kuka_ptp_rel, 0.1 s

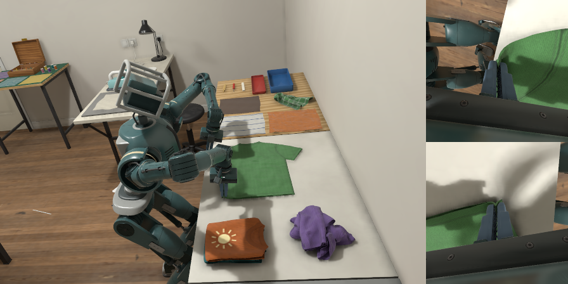R joints 124 36 -126 122 -67 66 -19, 346 -139 31, -10 0 -99, -99 -1 10, 4. L joints 116 54 -114 136 115 -81 -14, 252 182 45, -29 -1 -96, 96 1 -29, 4. Torso joints 252. Base. Camera 519 -1228 950, -14 85 -51, 99 8 -14

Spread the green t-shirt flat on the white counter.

R: PTP_REL {A1 0.25, A2 0.37, A3 -0.06, A4 1.43, A5 0.18, A6 -0.20, A7 0.85}
R: GRIP(0.0)
L: PTP_REL {A1 -0.28, A2 -0.17, A3 -0.20, A4 0.01, A5 1.85, A6 -0.18, A7 -0.26}
L: GRIP(0.0)
